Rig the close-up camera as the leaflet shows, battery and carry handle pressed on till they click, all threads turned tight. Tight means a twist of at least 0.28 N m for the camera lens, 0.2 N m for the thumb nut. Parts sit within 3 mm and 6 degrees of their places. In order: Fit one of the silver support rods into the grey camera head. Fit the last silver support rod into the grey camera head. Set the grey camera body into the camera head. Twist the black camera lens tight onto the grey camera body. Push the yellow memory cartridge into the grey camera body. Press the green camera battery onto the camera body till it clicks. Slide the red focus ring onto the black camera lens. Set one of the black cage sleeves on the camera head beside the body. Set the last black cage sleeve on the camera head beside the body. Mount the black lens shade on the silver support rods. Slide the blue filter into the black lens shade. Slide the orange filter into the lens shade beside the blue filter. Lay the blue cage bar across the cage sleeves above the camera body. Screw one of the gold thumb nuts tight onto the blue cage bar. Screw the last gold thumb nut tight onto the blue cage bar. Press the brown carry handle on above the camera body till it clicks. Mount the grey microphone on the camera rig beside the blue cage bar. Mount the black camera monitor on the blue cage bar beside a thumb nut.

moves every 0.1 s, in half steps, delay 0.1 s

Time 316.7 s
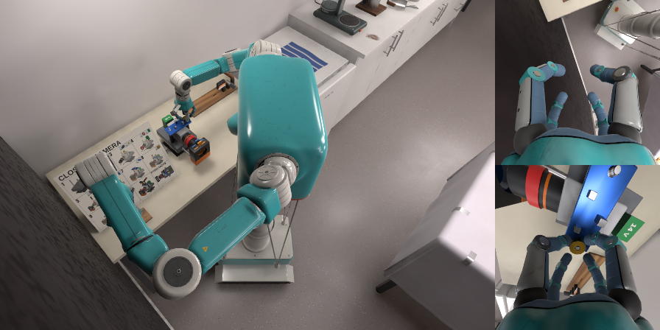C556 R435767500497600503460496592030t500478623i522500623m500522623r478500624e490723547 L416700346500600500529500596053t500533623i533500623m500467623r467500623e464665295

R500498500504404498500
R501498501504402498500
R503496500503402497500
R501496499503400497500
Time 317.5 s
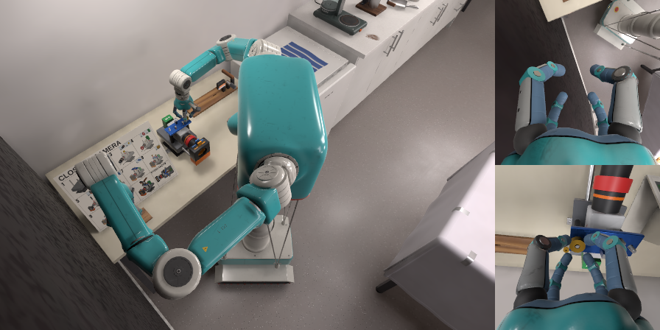C556 R435766500497600503402497479030t500478623i522500623m500522623r479500624e484710553 L416700346500600500529500596053t500533623i533500623m500467623r467500623e464665295

R500504500501442499500
R500512500500478500500
R501514499
R503510500
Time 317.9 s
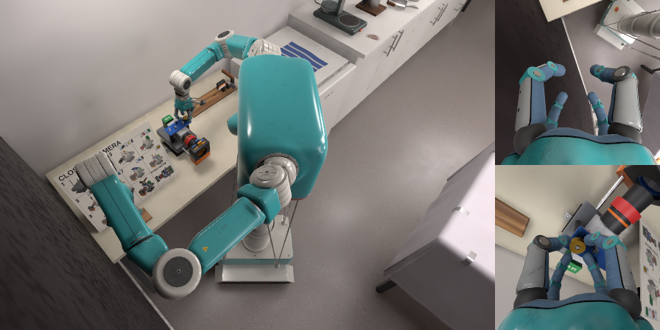C556 R435768500497600503421499439030t500478623i522500623m500522623r479500624e483707554 L416700346500600500529500596053t500533623i533500623m500467623r467500623e464665295

R501506501
hold
hold
hold
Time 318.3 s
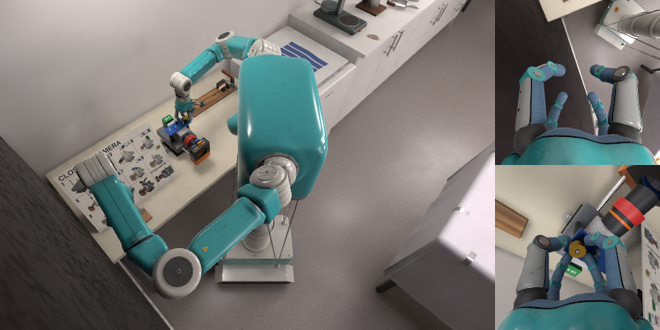C556 R435770500497600503421499439030t500478623i522500623m500522623r479500624e483708553 L416700346500600500529500596053t500533623i533500623m500467623r467500623e464665295

Rt500506500i495500500m500495500r506500500
hold
Rt500506500i495500500m500495500r506500500
Rt500500499i494500500m500495500r502500500
Rt500507496i492500496m500492496r510500495
Rt500518490i477500486m500477486r525500485
